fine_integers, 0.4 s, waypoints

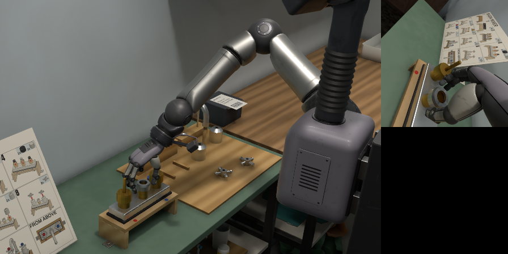R 465 56 129, 0 0 -100, 52 85 0, 44, tips 13 11 104, 20 67 105, 5 67 105, -8 34 55. Base. Camera -210 1127 928, 41 -79 -45, -87 -49 7
46529,5647,12882,-8556,-30220,69,4374,1256,1080,10449,1987,6708,10490,503,6720,10496,-812,3397,5517,0,0,0

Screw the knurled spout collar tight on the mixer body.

46635,5444,12847,-277,-31382,26,4414,1243,1093,10449,1987,6726,10492,502,6726,10492,-814,3396,5527,8,0,1
